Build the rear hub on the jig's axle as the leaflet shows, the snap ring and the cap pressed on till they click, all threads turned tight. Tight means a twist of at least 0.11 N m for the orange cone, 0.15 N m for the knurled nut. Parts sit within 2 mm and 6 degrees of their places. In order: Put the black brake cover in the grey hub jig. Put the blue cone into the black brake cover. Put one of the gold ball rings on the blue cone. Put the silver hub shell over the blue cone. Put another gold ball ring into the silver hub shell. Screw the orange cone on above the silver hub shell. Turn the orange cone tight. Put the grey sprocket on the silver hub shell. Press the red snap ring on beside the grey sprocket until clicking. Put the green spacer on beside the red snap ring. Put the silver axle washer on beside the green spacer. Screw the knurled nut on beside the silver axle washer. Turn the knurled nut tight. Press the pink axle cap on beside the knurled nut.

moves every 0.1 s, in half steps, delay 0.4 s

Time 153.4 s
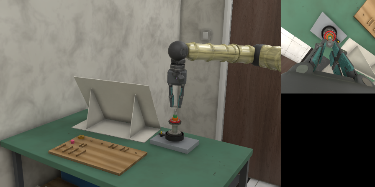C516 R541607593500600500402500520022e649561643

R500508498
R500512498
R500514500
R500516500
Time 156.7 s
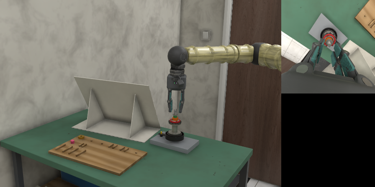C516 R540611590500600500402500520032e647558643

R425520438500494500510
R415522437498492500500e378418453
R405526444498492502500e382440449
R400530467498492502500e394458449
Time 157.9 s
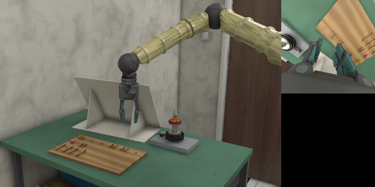C516 R486618573501600500400501505042e584514623

R393536552502492502500e426550450
R397538550502494504500e428554446
R407540547502496504500e431556443
R428538538502496502500e444556450
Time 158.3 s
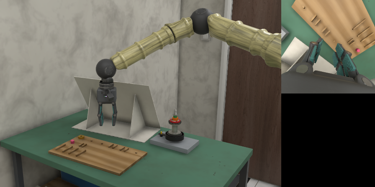C516 R462626585501600499400501500042e567520614

R451532526
R474522517
R487510509
hold
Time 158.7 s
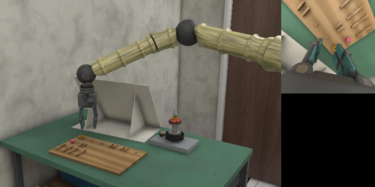C516 R440634596501600499400501495042e551532602

R500500500500500502500
hold
hold
hold
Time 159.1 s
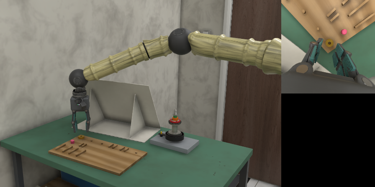C516 R432639600501600500400501494042e544539596

R501514492
R500530484
R500534486
R499526494
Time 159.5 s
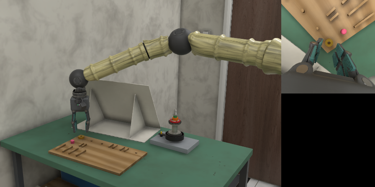C516 R432640600500600500400500494042e545539596

R502516498
R502510498
hold
hold
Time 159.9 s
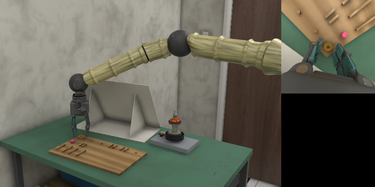C516 R432645598500600500400500494042e543542595

R500498500500500500477
hold
hold
hold
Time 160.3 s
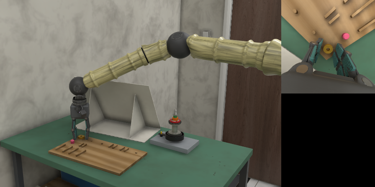C516 R432648597500600500400500494042e543543594

hold
R502500500
hold
hold
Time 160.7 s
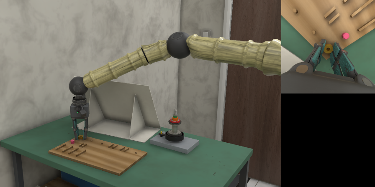C516 R432648597500600500400500494024e543543594

R500492498
R502482498
R511466493500494500500e514480517
R527456485500484500500e527466529
R551450472500468500500e547448545
R576452459500452500500e561444558
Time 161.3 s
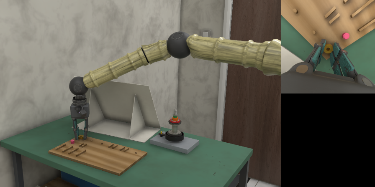C516 R432647597500600500400500494024e543543594

R595454447500440500500e572450565
R606456442500434498500e577454562
R606458442500432498500e575464556
R605458444500432498500e570474551
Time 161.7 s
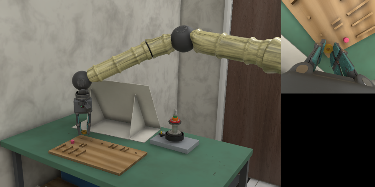C516 R436641595500600500401500485024e549535600

R606460442500432496500e570478547
R610460442500432496500e569480543
R610460442500432498500e567488539
R608458444500432498500e564496537
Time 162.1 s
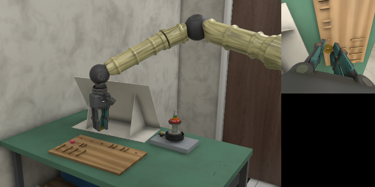C516 R459630582499600501422499438024e566525614

R608458454500430496500
R605458468500430496500
R600456497500432498500
R596456528500434498500e602534549
